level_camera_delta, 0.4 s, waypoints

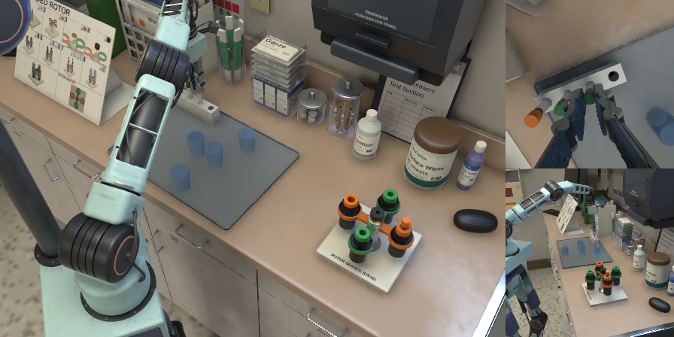R -190 959 1175, 6 100 6, 70 0 -71, 14. Base. Camera 1077, -2 75 66, 100 3 0

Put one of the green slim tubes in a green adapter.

R501460499500500500495 B500500500
